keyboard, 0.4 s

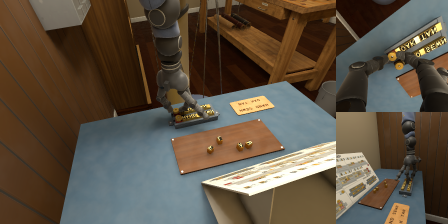R -19 470 522, 0 100 1, 91 0 -41, 70, tips 0 -20 177, 15 19 178, -15 125 156. Base. Camera 528, -7 68 73, 100 10 0

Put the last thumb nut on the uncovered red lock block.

> a2 f2 w1 e14 x15
